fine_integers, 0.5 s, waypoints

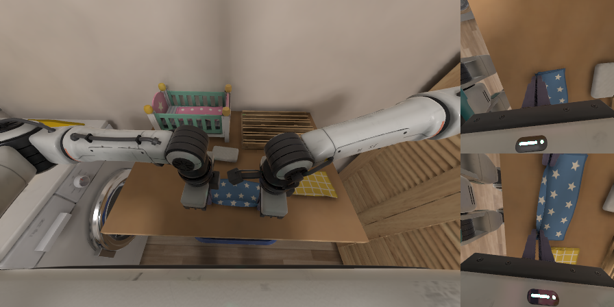R 308 -93 8, 5 -1 -100, 99 -10 5, 8. L 325 69 8, 5 0 -100, 99 -10 5, 3. Base. Head 0 52. Camera 146 0 465, 62 0 -79, 0 -100 0
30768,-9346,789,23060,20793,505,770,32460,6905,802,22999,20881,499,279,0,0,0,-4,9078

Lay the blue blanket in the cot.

38186,-7073,13360,22599,20681,984,518,39428,9171,13445,22474,20842,1055,531,-16,1,0,-1,9078
